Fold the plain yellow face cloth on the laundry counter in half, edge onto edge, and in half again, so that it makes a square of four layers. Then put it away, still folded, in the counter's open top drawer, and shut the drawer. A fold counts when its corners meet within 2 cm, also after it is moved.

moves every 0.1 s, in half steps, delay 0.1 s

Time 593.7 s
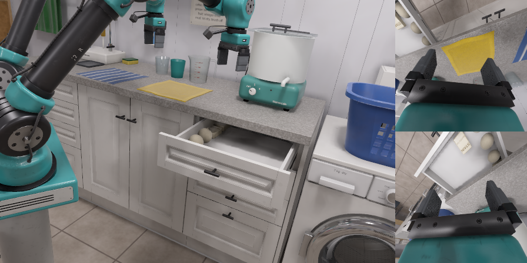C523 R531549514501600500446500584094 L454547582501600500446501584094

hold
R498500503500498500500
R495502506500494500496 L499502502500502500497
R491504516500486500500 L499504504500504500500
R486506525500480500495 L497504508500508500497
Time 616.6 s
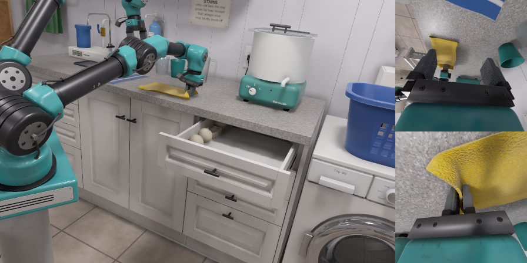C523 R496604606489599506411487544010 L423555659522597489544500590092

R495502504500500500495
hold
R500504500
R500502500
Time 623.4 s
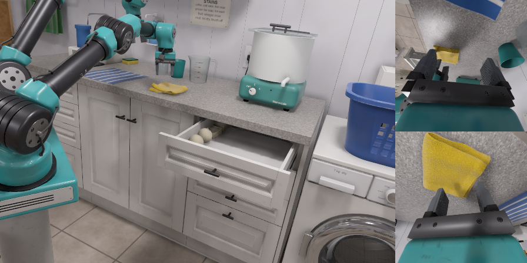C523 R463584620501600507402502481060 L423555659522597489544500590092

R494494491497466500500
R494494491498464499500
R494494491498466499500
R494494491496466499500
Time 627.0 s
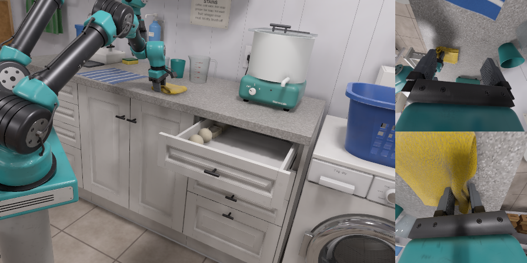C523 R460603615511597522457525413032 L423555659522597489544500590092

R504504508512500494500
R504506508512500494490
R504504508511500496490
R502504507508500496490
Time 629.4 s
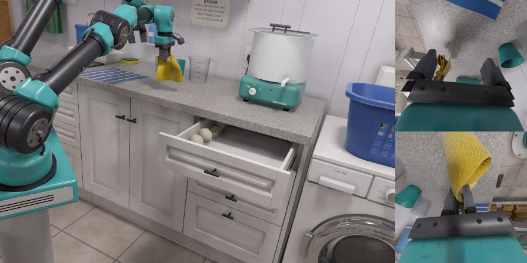C523 R463565622505599515456516412013 L423555659522597489544500590092

hold
hold
hold
hold
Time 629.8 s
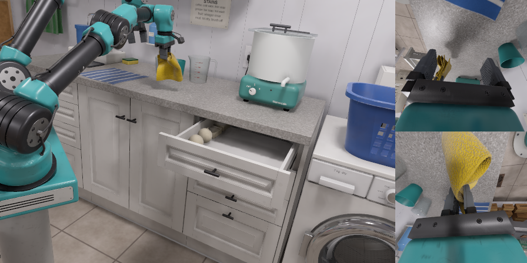C523 R463565622505599515456516412013 L423555659522597489544500590092

hold
hold
hold
hold
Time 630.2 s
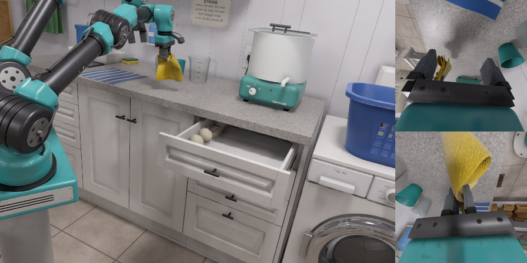C523 R463565622505599515456516412013 L423555659522597489544500590092

hold
hold
hold
hold
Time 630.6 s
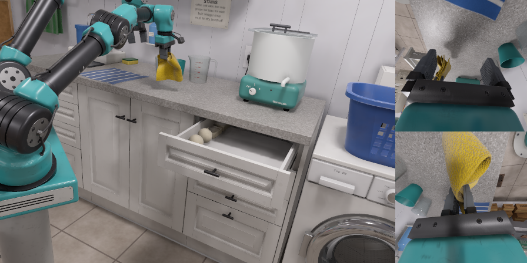C523 R463565622506599515456516412013 L423555659522597489544500590092

hold
hold
hold
hold
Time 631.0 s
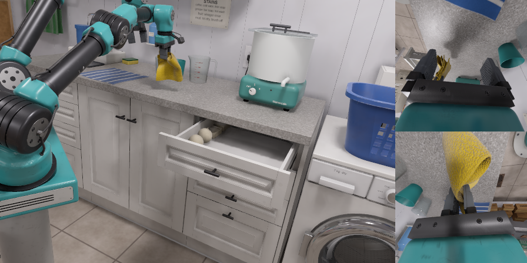C523 R463565622505599515456516412013 L423555659522597489544500590092

hold
hold
R507500490497502500500
R518502479499506502500
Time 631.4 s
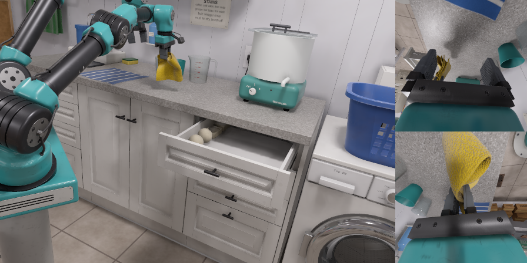C523 R463565622506599515456516412013 L423555659522597489544500590092

R533502460499514502500
R545500441499520502500
R558502426499526502500
R566502419498528503500
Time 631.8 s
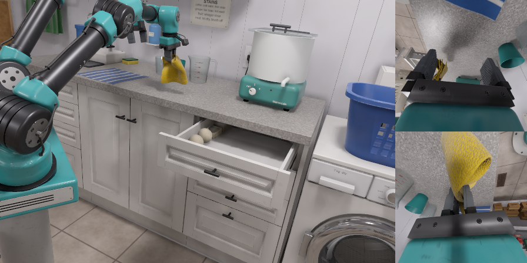C523 R473566610506599514444515419013 L423555659522597489544500590092

R571502413498530503500
R568502416498530503500
R568502416498530503500
R569504415498532503500
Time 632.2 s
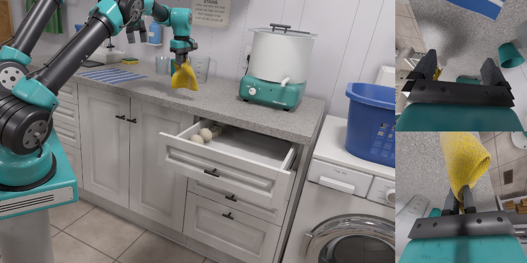C523 R487566593507599511429512431012 L423555659522597489544500590092

R568502413499530502500
R568502416499530502500
R569502415498530503500
R568504416498530503500
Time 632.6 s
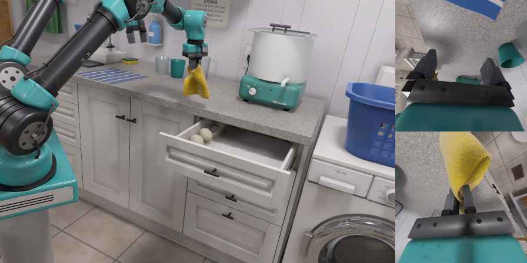C523 R504567573507599508413510451012 L423555660522597489544500590092

R569502415498532503500
R568502416498532503500
R568504416499530502500
R568502416499530502500
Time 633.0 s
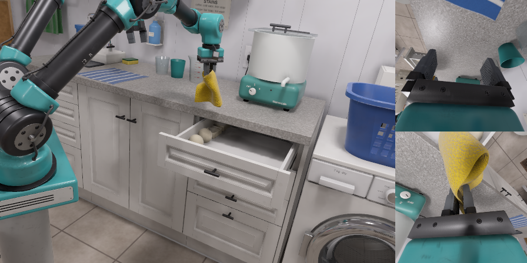C523 R519568554506600506404507472012 L423555659522597489544500590092

R570506417498530503500
R571510419498532503500
R571520423498532503500
R572526424499532502500
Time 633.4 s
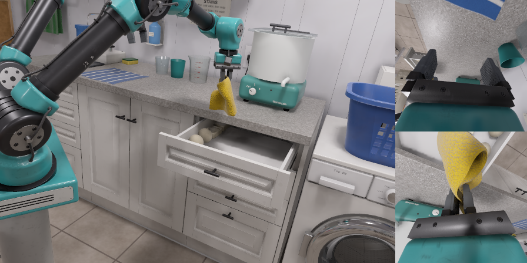C523 R533570538505600504400505492012 L423555659522597489544500590092

R573534433497530498500
R573540440496528492500
R570550447494524488500
R570554450495524486500
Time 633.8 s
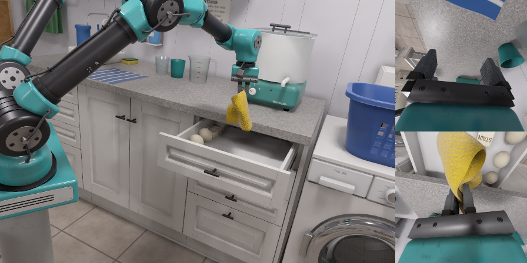C523 R551579523509600499402509515012 L423555659522597489544500590092

R567562458495524486500
R566564462494522485500
R565568467494522485500
R565568467495522486500
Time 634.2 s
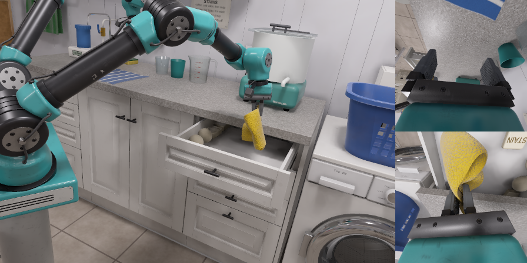C523 R564592515517598494406518529012 L423555659522597489544500590092

R556566472495520486500
R547566478495518486500
R528564486
R508562496500504497500
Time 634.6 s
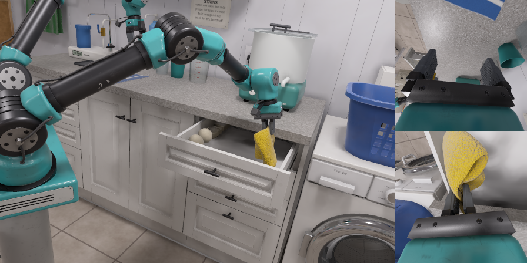C523 R576606509524596488413527541012 L423555659522597489544500590092

R487554508
R473550512
R464542518
R460538520
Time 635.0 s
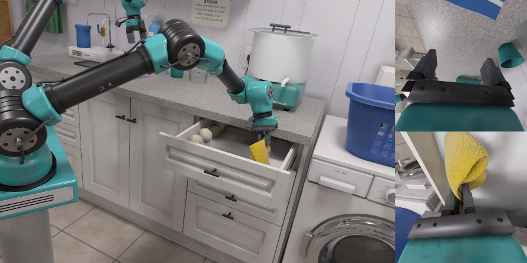C523 R572619511524596488413527542012 L423555659522597489544500590092

R459536521
R459536521
R459536521
R459536521
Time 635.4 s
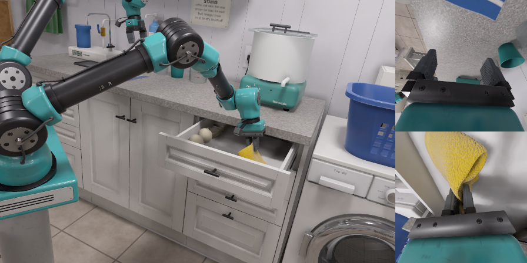C523 R564626515524596488413527542012 L423555659522597489544500590092

R461534518504502505500
R465530516507502510500
R468528516508502513500
R468528516506500515500
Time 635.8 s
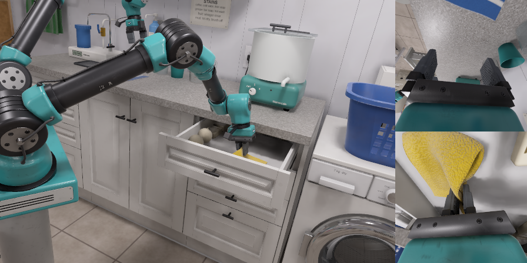C523 R555634519520598491412522543012 L423555659522597489544500590092

R472524514508500513500
R476520512506500509514
R481512508502500507500
R485506506500500503517
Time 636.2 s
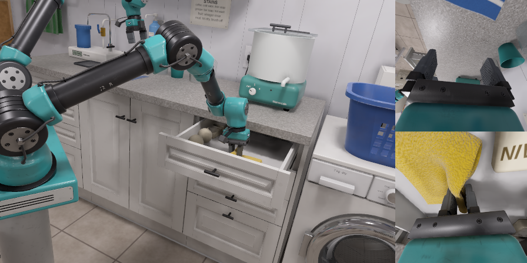C523 R550638522512599494411513544025 L423555659522597489544500590092

R488502506
R488502506500500500515
R490502507
R488502506502500501516
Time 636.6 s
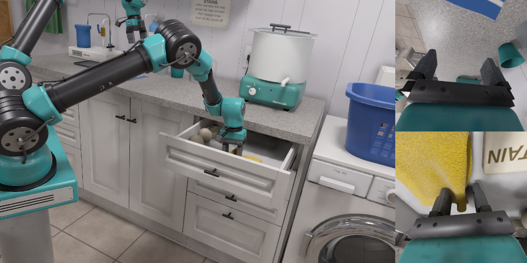C523 R547639524512599495411513544050 L423555659522597489544500590092

R488504506
R489502504500500500516
R488502506
R488500506
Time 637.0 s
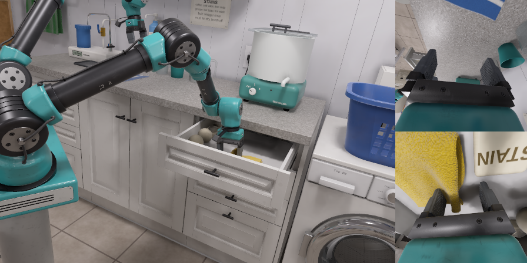C523 R544639525511599495411513544074 L423555659522597489544500590092

R492490504
R499478502
R501462498
R502450497499500502497
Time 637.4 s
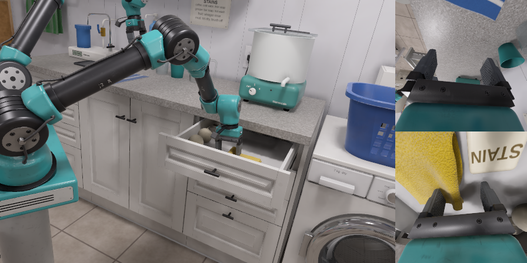C523 R543636525511599495411512544074 L423555659522597489544500590092

R508442489500500503500
R514436478504500505495
R521426468506500509500
R522422464504500511496
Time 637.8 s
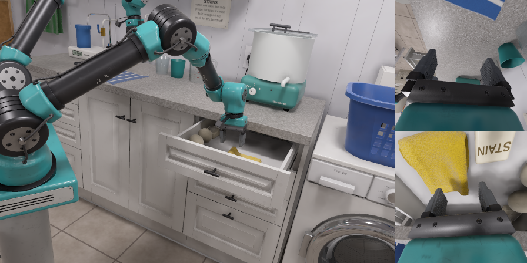C523 R545622522509600496411509544067 L423555659522597489544500590092

R523422462504500511500
R521434468504500508500
R515452476502500507500
R508470486
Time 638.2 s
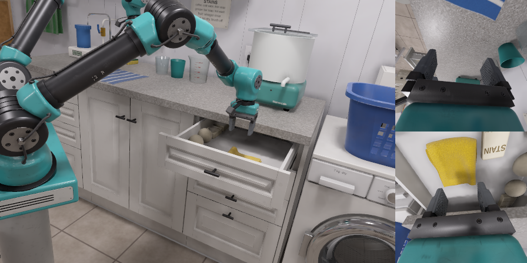C523 R550606514501600500410501544063 L423555659522597489544500590092

R505486494
hold
hold
hold
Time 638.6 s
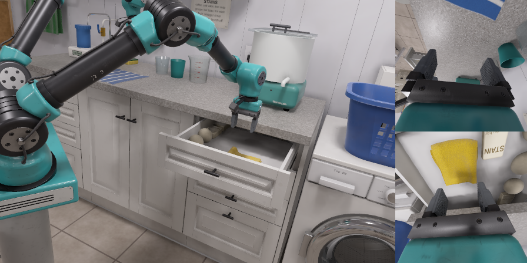C523 R551604513500600500410500544063 L423555659522597489544500590092

R497500490503500500496
R496498479504500498486
R492494461509500494500
R485490446513500492483
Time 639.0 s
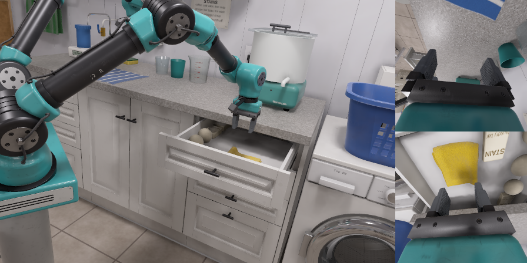C523 R550604510501600502410500544049 L423555659522597489544500590092

R481486428516500492500
R479488419519500492482
R478486413522500491500
R477486418520500490488
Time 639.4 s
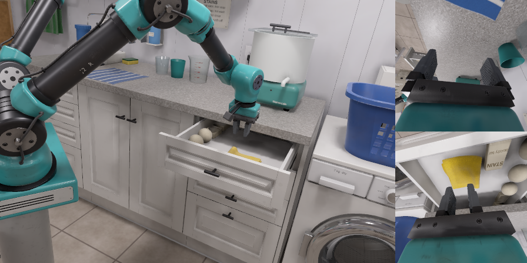C523 R546601494508598516410500544023 L423555659522597489544500590092

R479490419520500490500
R481498423520500490485
R481514428520502490500
R481536438520500490500
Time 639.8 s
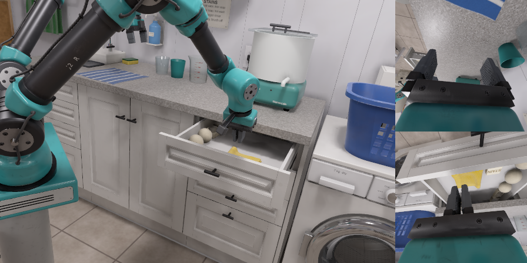C523 R542600476516594531410500544002 L423555659522597489544500590092

R483564452519500492500
R487584468518500493500
R491584478515500494500
R494576485512500494500
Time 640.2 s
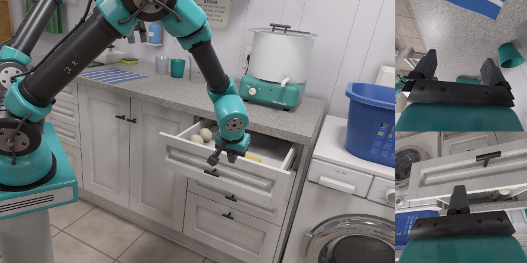C523 R539615467521587544410500544000 L423555659522597489544500590092

R494570491509500494500
R500564500509500494500
R506554512508498496500
R512536527
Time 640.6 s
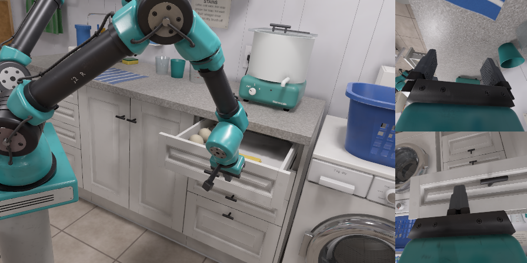C523 R538630466525583550410500545000 L423555659522597489544500590092

R518522536503500500500
R520516540
R522514544
R524506551504500498500
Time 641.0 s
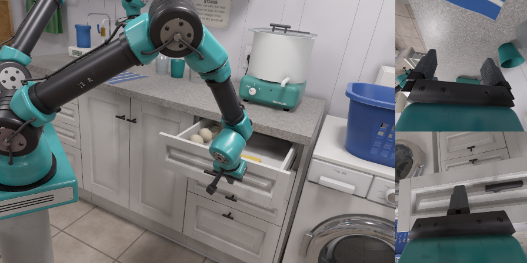C523 R542635473525582552410500544000 L423555659522597489544500590092

R530506560509500494500
R535506569513500492500
R539504577516500492500
R541502581516500492500
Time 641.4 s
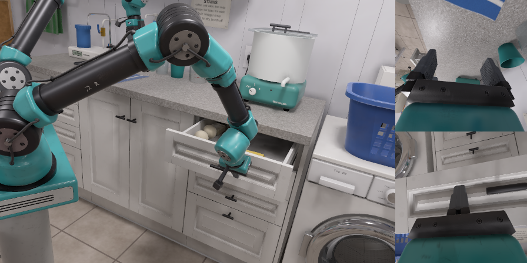C523 R549636487529577558410500544000 L423555659522597489544500590092

R541502581517500490500
R540502580517500490500
R540502580519500492500
R540500580519500492500
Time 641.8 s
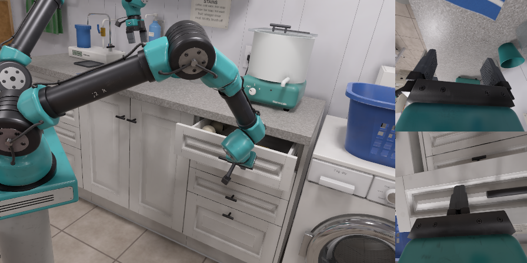C523 R559636507534565568410500544000 L423555659522597489544500590092

R541500579517500490500
R541500579516500492500
R539502575516500492500
R531500561513500492500
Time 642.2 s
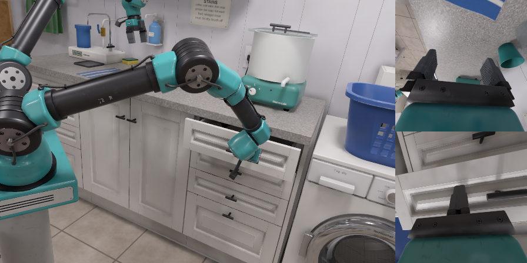C523 R566637523537556575410500544000 L423555659522597489544500590092

R527502548509500494500
R519500534
R514500528
R512500527
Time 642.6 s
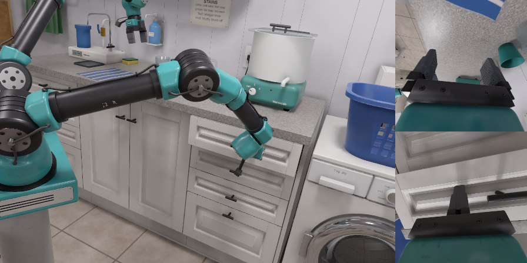C523 R571637533538550578410500544000 L423555659522597489544500590092

R514500528
R514500528
R512500527
R510500523
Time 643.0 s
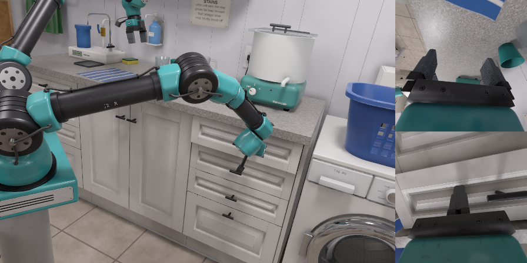C523 R574637540538550578410500544000 L423555659522597489544500590092

R511500516
hold
hold
hold
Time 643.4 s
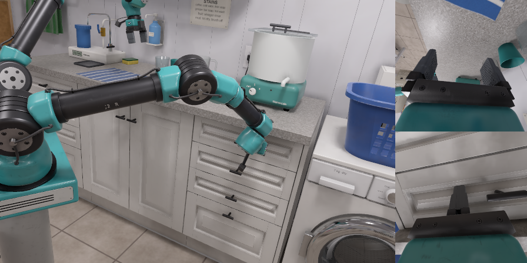C523 R576637542538550578410500544000 L423555659522597489544500590092

hold
hold
hold
hold
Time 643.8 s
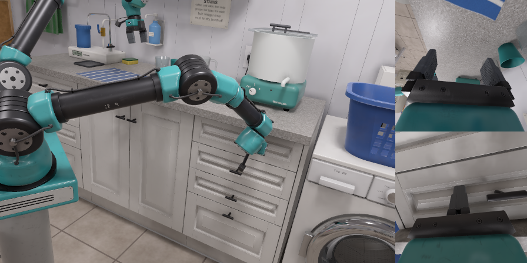C523 R576637542538550578410500544000 L423555659522597489544500590092

hold
hold
R494500491
R488500479
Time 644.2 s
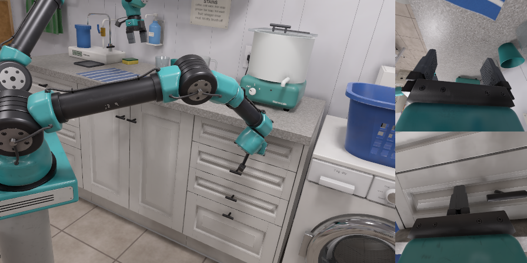C523 R575637541538550578410500544000 L423555659522597489544500590092

R480500457
R470498440500500500515
R466490432499500502500
R467480435495500504520
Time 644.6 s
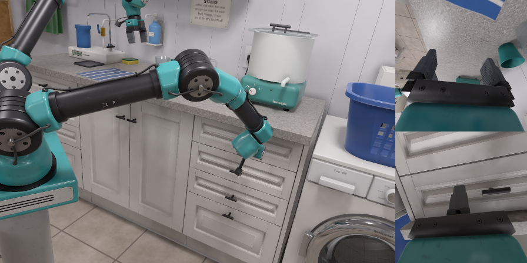C523 R570636531539550577410501544003 L423555659522597489544500590092

R474476445491500506500
R478474456488498506517
R480472460487498508500
R480468463484500508518
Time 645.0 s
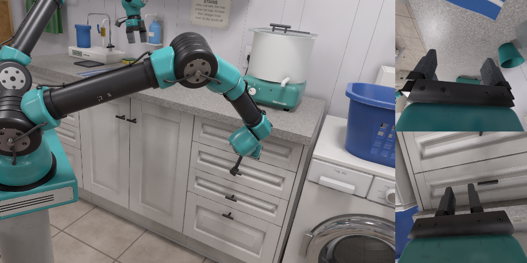C523 R564630518536558573410500544033 L423555659522597489544500590092

R480466463484500508500
R479466464487500508515
R482470467488500506500
R488476473489500504505
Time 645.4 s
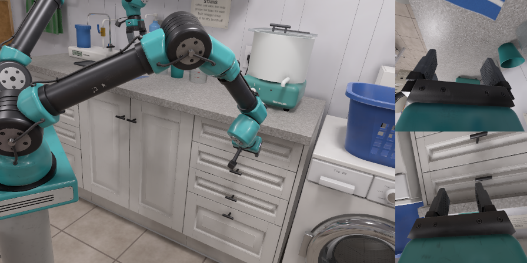C523 R560624511533566567410500544057 L423555659522597489544500590092

R492482481492500504500
R494490488495500504500
R496496495
hold
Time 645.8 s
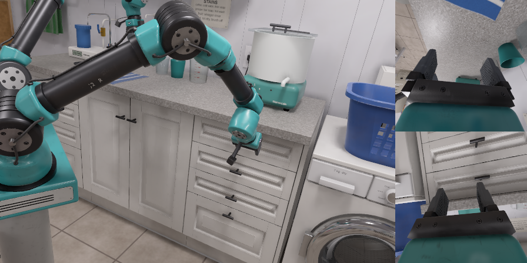C523 R559621507531570564410500544060 L423555659522597489544500590092

R500500500
hold
hold
hold
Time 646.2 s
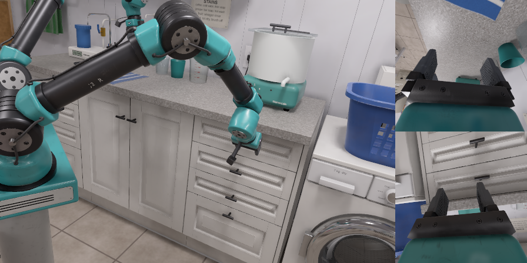C523 R559620507531571564410500544060 L423555659522597489544500590092

hold
hold
hold
hold
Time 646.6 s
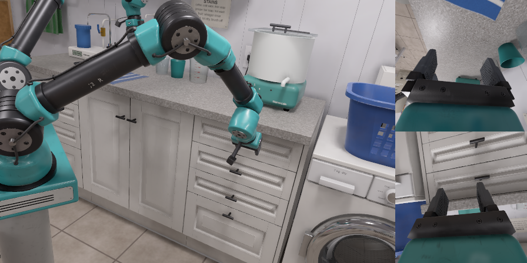C523 R559620507531571564410500544060 L423555659522597489544500590092

done
